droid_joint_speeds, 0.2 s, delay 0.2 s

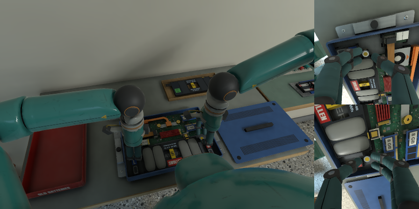R joints 99 55 -97 127 -93 66 -77, 328 -115 48, 0 1 -100, 98 -20 -1, 18, tips 0 -19 146, 12 17 146, -12 17 147. L joints 78 53 -72 126 -99 87 75, 332 116 51, 1 0 -100, 97 -25 0, 19, tips 0 19 146, 12 -17 147, -12 -17 147. Torso joints 483. Base. Camera 49 127 592, 63 -17 -76, -24 -97 2

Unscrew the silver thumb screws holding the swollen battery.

[0.03, 0.00, -0.01, 0.00, 0.01, -0.01, 2.07, 0.85, 0.000, 0.000, 0.000, 0.000, 0.000, 0.000, 0.000, 0.000, 0.000, 0.08, 0.03, -0.09, 0.03, 0.00, -0.07, -2.07, 0.85, 0.000, 0.000, 0.000, 0.000, 0.000, 0.000, 0.000, 0.000, 0.000, -0.002, 0.000, 0.000, 0.00]
